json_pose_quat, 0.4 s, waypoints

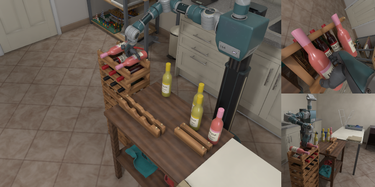R 346 -510 155, -34 32 -89, 13 -91 -38, 67, tips 17 6 124, 22 88 126, 4 88 125, -13 89 122, -28 90 109. Base. Camera 1253 636 1146, -48 -57 -67, -76 65 -1
{"arm": {"position": [0.346, -0.510, 0.155], "rotation": [0.182, -0.966, -0.097, 0.155], "gripper": 0.067, "thumb": [0.017, 0.006, 0.124], "index": [0.022, 0.088, 0.126], "middle": [0.004, 0.088, 0.125], "ring": [-0.013, 0.089, 0.122], "little": [-0.028, 0.090, 0.109]}, "base": [0.000, 0.000, 0.000]}

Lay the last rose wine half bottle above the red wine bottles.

{"arm": {"position": [0.346, -0.518, 0.198], "rotation": [0.179, -0.965, -0.121, 0.148], "gripper": 0.073, "thumb": [0.015, 0.003, 0.125], "index": [0.021, 0.091, 0.126], "middle": [0.004, 0.091, 0.125], "ring": [-0.013, 0.092, 0.122], "little": [-0.028, 0.093, 0.108]}}
